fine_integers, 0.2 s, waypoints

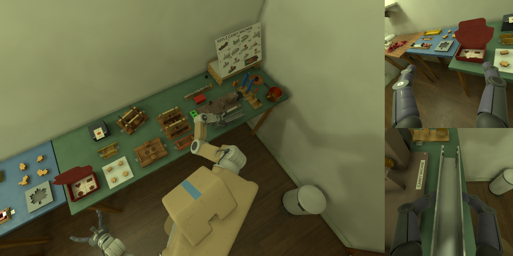R 187 -696 48, -39 -66 -64, -86 51 -1, 39, tips 0 -27 145, 0 28 146. L 480 339 241, 92 10 -37, -1 -96 -28, 126, tips 0 75 146, 0 -74 147. Base. Camera 44 47 1303, 24 -38 -89, -84 -54 1
18703,-69551,4767,11470,-20247,5435,3881,0,-2744,14536,0,2797,14630,47958,33858,24071,-24136,2396,-16150,12610,0,7451,14604,0,-7404,14656,0,0,0

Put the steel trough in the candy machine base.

18812,-69523,6163,11450,-20229,5442,2426,0,445,13145,0,-1875,12107,47942,33883,24056,-24134,2403,-16145,12610,0,7458,14600,0,-7410,14652,0,8,0
